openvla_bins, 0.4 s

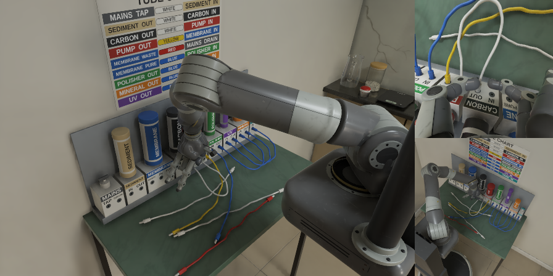R -50 114 1204, 1 70 71, -63 56 -54, 14, tips 0 -20 158, 30 125 157, 0 17 160, -30 123 158. Base. Camera 1715, 0 -84 -55

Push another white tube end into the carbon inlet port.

81 158 70 106 52 78 23 128 128 128 128 128 128 128 128 128 128 128 128 128 128 128
